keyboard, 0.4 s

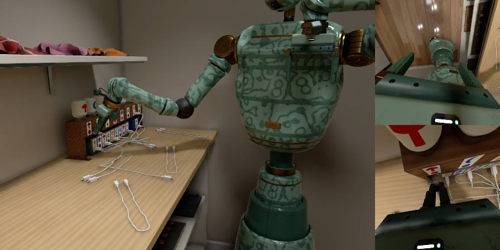R -372 291 1166, -50 86 12, 24 0 97, 11. L 355 54 846, 0 100 0, -83 0 56, 110. Base. Camera 412, 0 22 97, 100 0 0

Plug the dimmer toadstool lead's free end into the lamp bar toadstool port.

R> a7 f1 w1 x11
